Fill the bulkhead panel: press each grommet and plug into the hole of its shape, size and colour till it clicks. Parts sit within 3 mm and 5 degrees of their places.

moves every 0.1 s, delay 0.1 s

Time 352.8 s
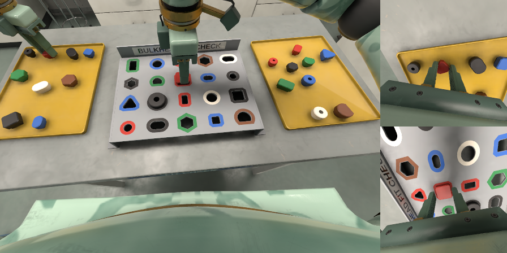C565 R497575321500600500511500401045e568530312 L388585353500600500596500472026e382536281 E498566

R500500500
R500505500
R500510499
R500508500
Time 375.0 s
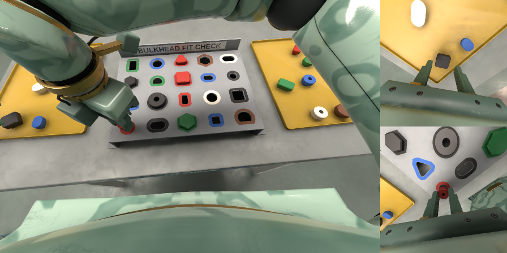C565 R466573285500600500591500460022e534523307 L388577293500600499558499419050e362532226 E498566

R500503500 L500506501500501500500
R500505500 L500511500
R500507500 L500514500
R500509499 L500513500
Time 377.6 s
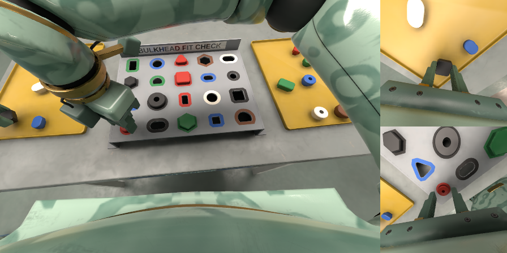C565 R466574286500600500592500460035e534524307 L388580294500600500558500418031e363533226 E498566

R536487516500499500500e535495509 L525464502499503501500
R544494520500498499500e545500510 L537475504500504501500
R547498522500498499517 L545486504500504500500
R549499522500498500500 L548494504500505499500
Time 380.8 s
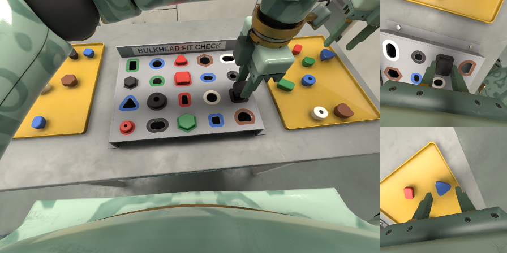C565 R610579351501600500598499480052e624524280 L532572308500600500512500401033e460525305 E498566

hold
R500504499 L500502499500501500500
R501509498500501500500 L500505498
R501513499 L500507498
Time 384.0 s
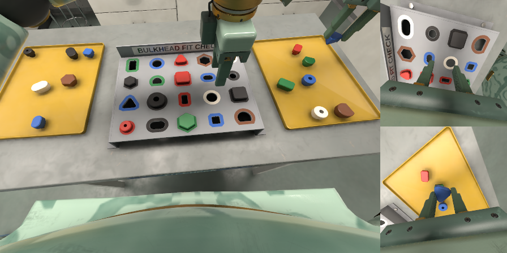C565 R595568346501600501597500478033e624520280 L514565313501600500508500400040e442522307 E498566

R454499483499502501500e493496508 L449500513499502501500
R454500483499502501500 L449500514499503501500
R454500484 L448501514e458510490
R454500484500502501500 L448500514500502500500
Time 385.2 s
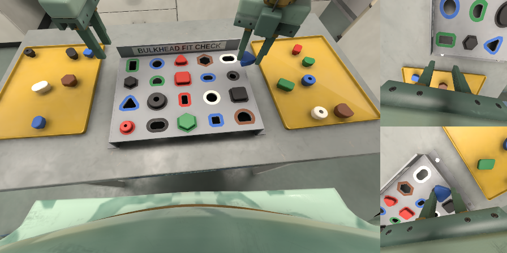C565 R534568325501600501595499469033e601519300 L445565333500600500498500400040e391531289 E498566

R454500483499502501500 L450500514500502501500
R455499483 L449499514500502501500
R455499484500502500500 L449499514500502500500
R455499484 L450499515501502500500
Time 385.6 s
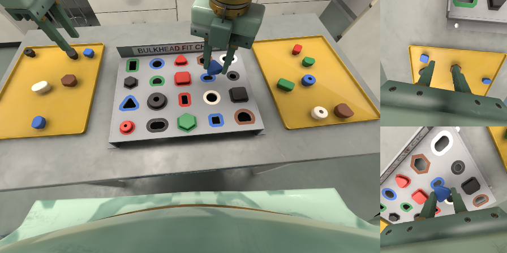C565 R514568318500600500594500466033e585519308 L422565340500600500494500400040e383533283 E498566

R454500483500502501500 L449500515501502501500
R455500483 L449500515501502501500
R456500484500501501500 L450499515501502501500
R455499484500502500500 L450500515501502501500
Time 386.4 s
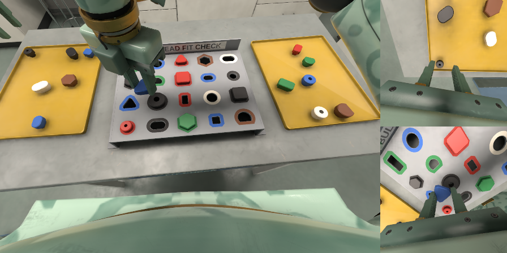C565 R474569304501600500592499461033e545519310 L378568352501600500487500401040e385536284 E498566

R484512494 L491521504501502501500
R495509497500501501500 L499513502
hold
R500500500 L501500500
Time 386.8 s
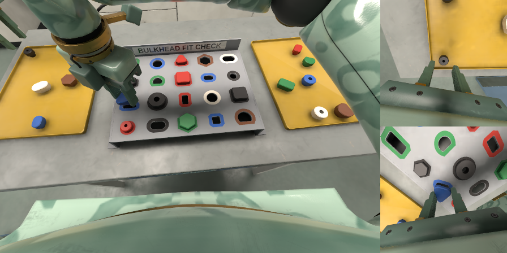C565 R465573301500600500591500460034e536522308 L372577354501600500485500401040e387540285 E498566

hold
hold
hold
hold
L501499499
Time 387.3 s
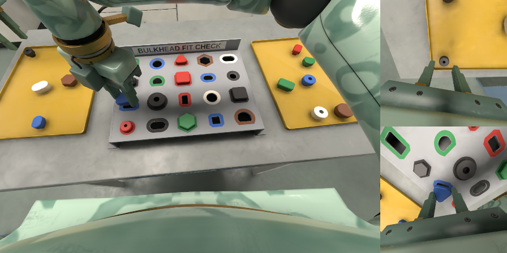C565 R465574301500600500591500460036e536523308 L372577354500600500485500401040e387541285 E498566

hold
hold
R501502500 L501504499
R501505500 L501509499
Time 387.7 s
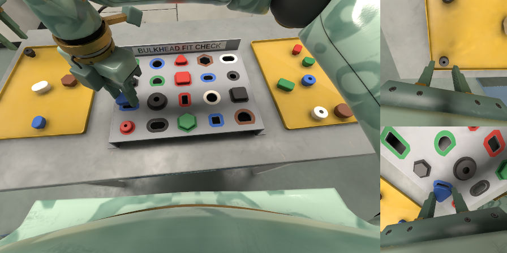C565 R465574301500600500591500460036e536523308 L372578354500600500485500401040e387541285 E498566

R500506499500501500500 L501512499
R500507499 L500513499
R500509499 L500511499
R500511499 L500508499
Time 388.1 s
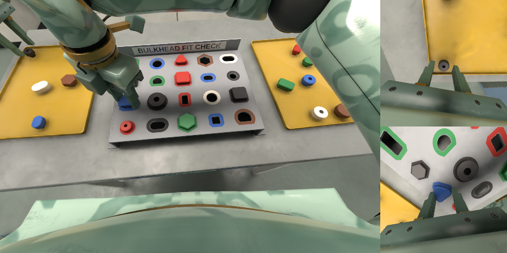C565 R465577301500600500591500459036e537525308 L372584354500600500485500401040e386544284 E498566

R500511499 L500504500
R500513499 L500502500500500500460
R500509499
R500504499
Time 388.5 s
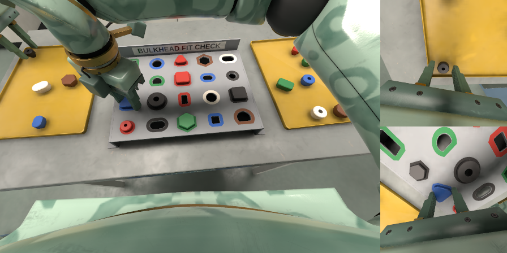C565 R465578301500600501591501459036e536526309 L372585354500600500485500401027e386545285 E498566

R500500499
R500498499
R500497499
hold
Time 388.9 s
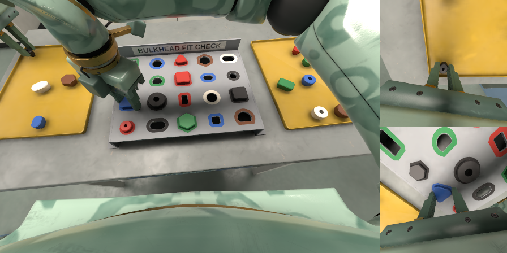C565 R465578301500600501591500459036e536525308 L372585354500600500485500401018e386545284 E498566

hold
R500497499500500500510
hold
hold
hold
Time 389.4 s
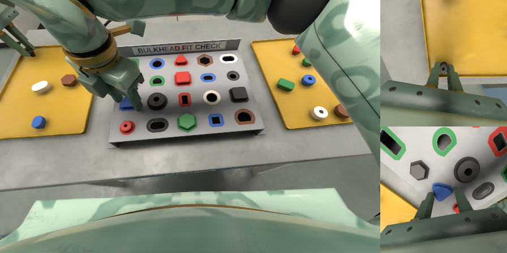C565 R465578301500600501591500459046e536525308 L372585354500600500485500401018e386545284 E498566

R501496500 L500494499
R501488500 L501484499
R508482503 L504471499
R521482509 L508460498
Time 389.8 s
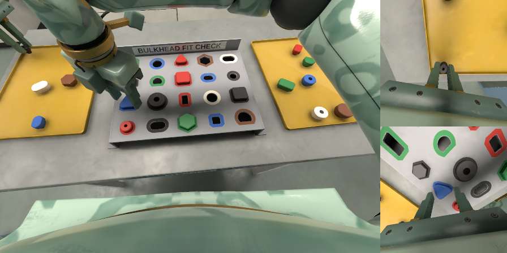C565 R466574301500600500591500459046e537523308 L373580354500600500485500401018e386543284 E498566

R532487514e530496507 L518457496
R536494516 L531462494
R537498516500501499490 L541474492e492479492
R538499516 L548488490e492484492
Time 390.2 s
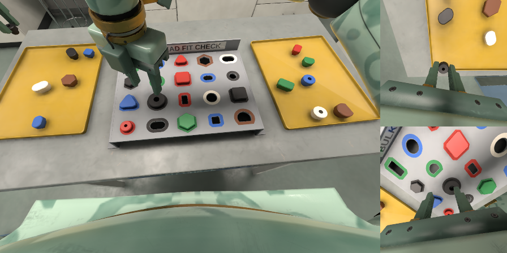C565 R479570308500600500591500459041e549521311 L383564352500600501485501401022e385535284 E498566

R538499517500501500500 L552497488
R537500517500501500500 L554500488
R537500517500501499500 L553500489
R537499516500501499500 L553500489
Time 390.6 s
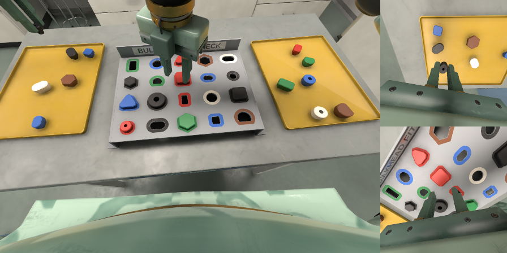C565 R496570315500600500590500457036e566521312 L405562348499600501485500401018e383531282 E498566

R537499516500501500500 L553500489
R538499517500501500500 L554500489
R537500517500501499500 L554500490
R537500517500501499500 L554500490
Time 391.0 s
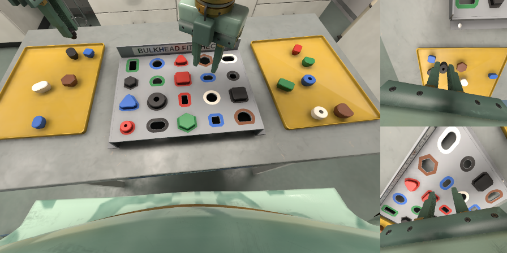C565 R513570323500600500590500456036e581521309 L429562343499600500485500401018e387528286 E498566

R538499517 L553500489
R538499516501501500500 L553499489500500500500
R537500516 L552499489e527497518
R536499517500501499500 L552500490
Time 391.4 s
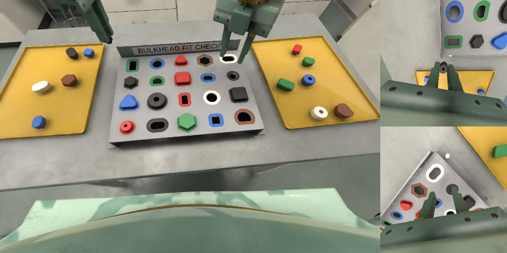C565 R529570330500600500589500454036e595520304 L452562339499600500485500401018e396525293 E498566

R537499517 L552500490
R538499517500501500500 L552499489
R538499516501502500500 L553499489
R537500516 L552499490
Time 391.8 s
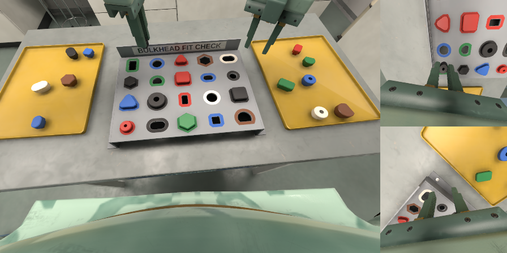C565 R546569338500600499588500453036e604520298 L476562334499600500485500401018e411522301 E498566

R537499517 L552499490
R538499517500501499500 L552499489e543499508
R537499517 L551499489
R537500517 L552500490
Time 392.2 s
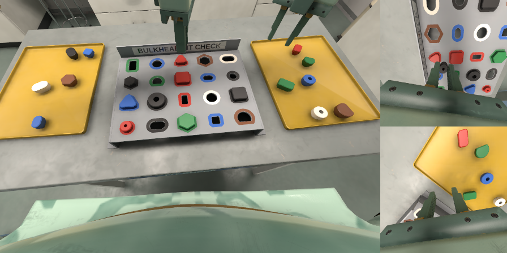C565 R563570346500600499588500452036e611520294 L499562330499600500485499401018e430520306 E498566

R537501516501501500500 L552501490
R537501516 L552503490
R535506516501501500500 L546509491
R532514514 L536518493501500499500
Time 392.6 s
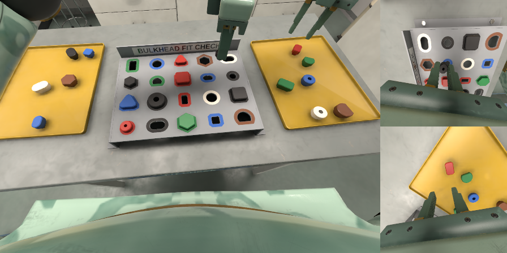C565 R579570353500600500587500451036e614520291 L522563325499600499485499401018e451519305 E498566

R523519510500501499500 L523521496
R512518506 L510518498
R503512502 L502511499
L499505499
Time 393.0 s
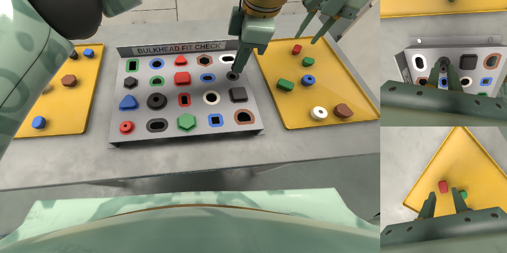C565 R588578357500600500587500450036e615524291 L531571324500600500485500401018e461524304 E498566

R500500499
R500500499500501500500
hold
hold
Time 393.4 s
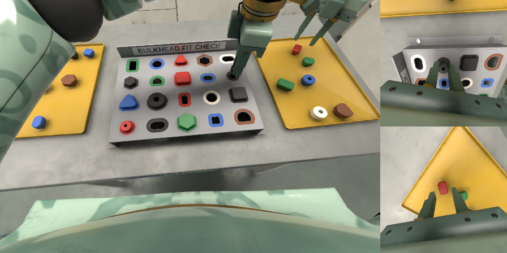C565 R588579357500600500586500449036e615524291 L531572324500600500485500401022e461525304 E498566

hold
hold
R499499499
L499499499
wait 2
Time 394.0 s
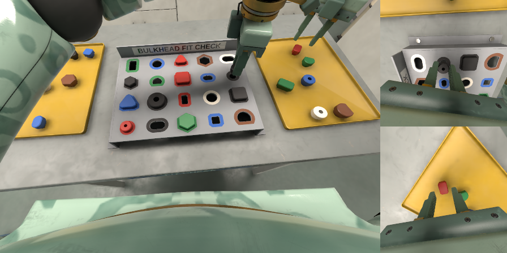C565 R588579357500600500586500449036e615524291 L530572324500600500485500401024e461525304 E498566

hold
R500503499500499500500 L500502499
R499508499 L500505499
R499513500 L500507499
R500514500 L500507499
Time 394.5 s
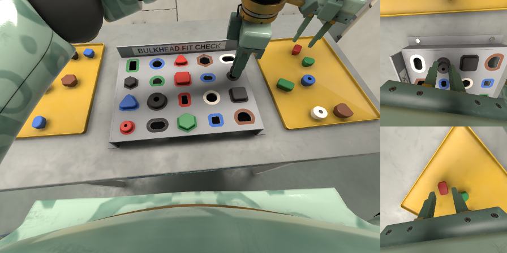C565 R587581357500600500587500450036e615525291 L530573324500600500485500401025e461526304 E498566

R500511499 L500509500
R500507499 L500511499
R500504500 L500513499
R500502500500500500464 L500512499
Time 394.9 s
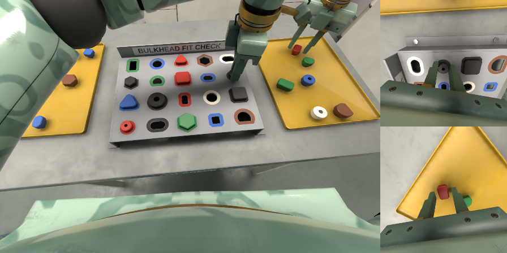C565 R587586357500600500587500450036e615528291 L530577324500600500485500401025e461529305 E498566

L501509499
L501504499
R501501501 L501500499
L501497499
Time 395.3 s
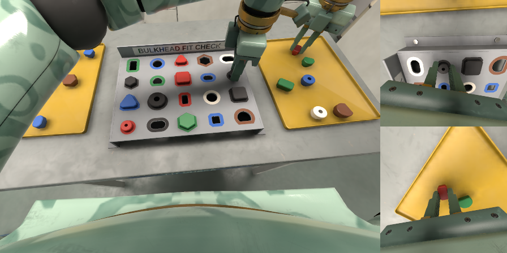C565 R587586357500600500587499450019e615528291 L531577324500600501485501401025e461529305 E498566

L501496499
hold
hold
L501496499500500500510
hold
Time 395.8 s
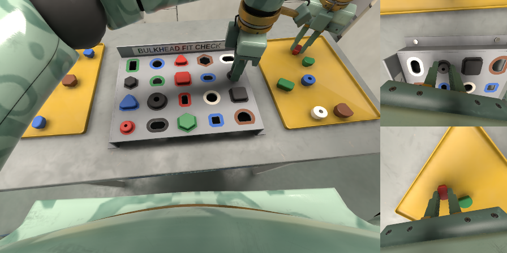C565 R587586357500600500587500450019e615528291 L530577324500600500485500401025e461528305 E498566

hold
hold
R500495500 L500495500
R499484499 L500487500
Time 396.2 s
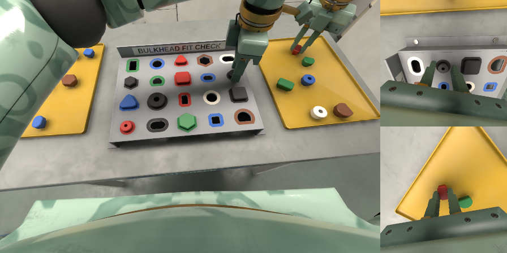C565 R587586357500600500587500450019e615528291 L531576324500600500485500401035e461528305 E498566

R495472496501499500500 L493480501
R489463492501497500500 L481476504
R481464488500495500500 L468479508
R471474483499494500500 L457488511e461497506
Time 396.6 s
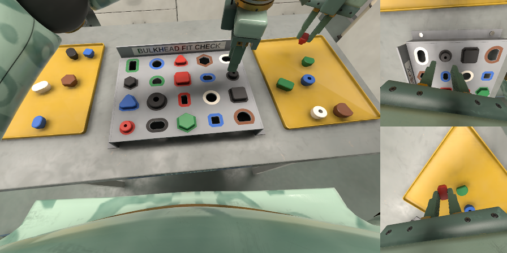C565 R584574355500600501588500453019e615523290 L525567325500600501485501401035e457523305 E498566

R465485479499493500500 L452495512499501500505e456503505
R462493478500492500500 L451499513e457505503
R461498477500493501500 L451500513
R461500476499493501500 L451500512
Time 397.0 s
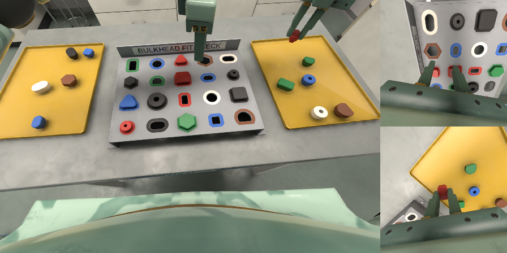C565 R569568346501600501593500463019e614519290 L504565331500600500484500401040e439522307 E498566

R461500476499493500500 L451500512500501501500
R460500476500493500500 L451500513
R460499476500492501500 L451500513
R461499476499492501500 L452500512500501500500
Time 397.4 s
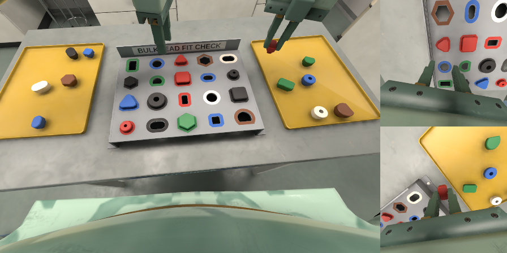C565 R551568336500600501596500473019e611519294 L482565337500600500483500401040e421524304 E498566

R461500476499493500500 L452500512e470509490
R461500477500493500500 L451500513
R461500477500493501500 L452499513
R461500476500493501500 L452499513500501501500
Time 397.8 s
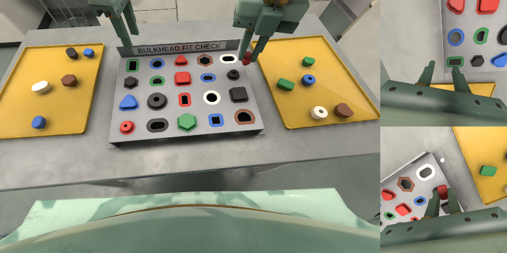C565 R534568325500600501599500484019e602518299 L460565343500600500482501402040e406528299 E498566

R462499477500493500500 L452500513
R461499476499492500500 L451500513
R461500476499492501500 L451501512500500500500
R461500476500493501500 L452503512
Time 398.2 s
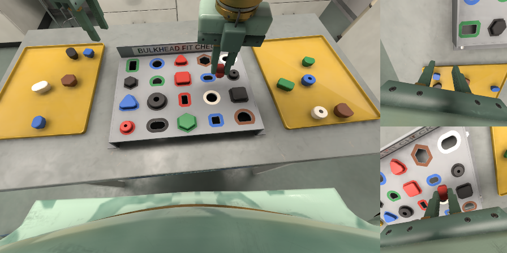C565 R516568315501600500600499496019e589518306 L439565349500600500481500402040e397529294 E498566

R463503477500493500500 L458511511500501500500
R465507478500493500500 L467522509e493520495
R472510484500494501500 L478526505e496522497
R485512491500495501500 L490522502
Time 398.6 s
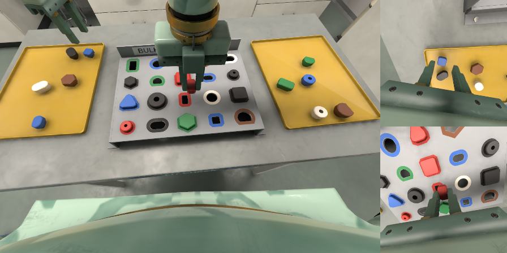C565 R501570306501600501600499506019e574519310 L422572353501600499480500402040e392535290 E498566

R495509496500497501500 L498513500501501501500
L501505500
R500500499
hold
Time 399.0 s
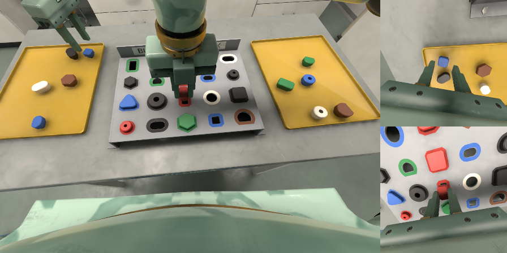C565 R498573304500600501599500510020e569521311 L420578354500600500480500402040e391540289 E498566

hold
L501499499
hold
R501500500
hold
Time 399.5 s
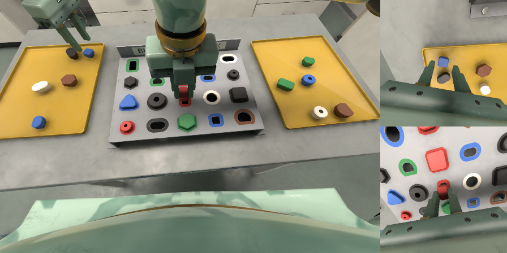C565 R498573304500600500599500510021e569521311 L420578354500600500480500402040e391540289 E498566

hold
hold
R501502499 L500504500500499500500
R501504499 L499509500
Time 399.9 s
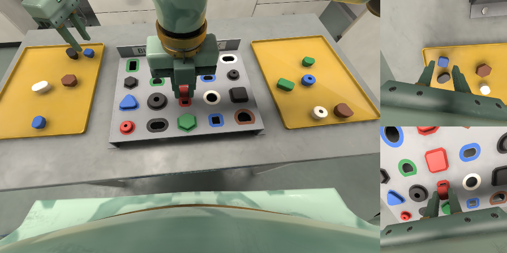C565 R498574304500600501599500510021e570521311 L420578354500600500480500402040e391540289 E498566

R501506499 L499512500
R500507499 L500513500
R500509499 L501511499
R500511499 L500508499
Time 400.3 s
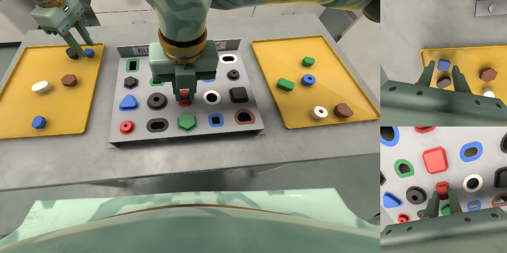C565 R498577304500600500599500510021e570523311 L420583354500600500481500402040e391543289 E498566

R500511499 L500504500
R500512499 L500502500500500500460
R500509499
R500504499
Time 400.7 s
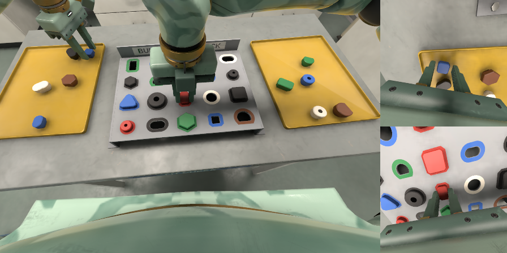C565 R498578305500600501599500510021e570524312 L420585354500600500480500402025e391545289 E498566

R500500499
R500498499499500500500
R500497499
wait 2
R500497499499500500510
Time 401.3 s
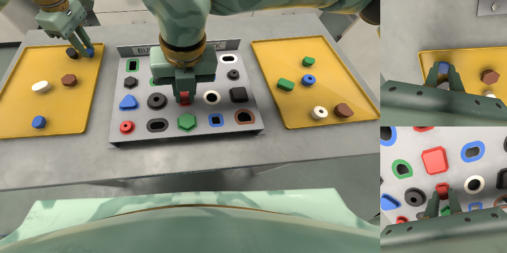C565 R498578304500600501600500510021e570524312 L420585354500600500480500402022e391544289 E498566

hold
hold
hold
R501495499 L500495499
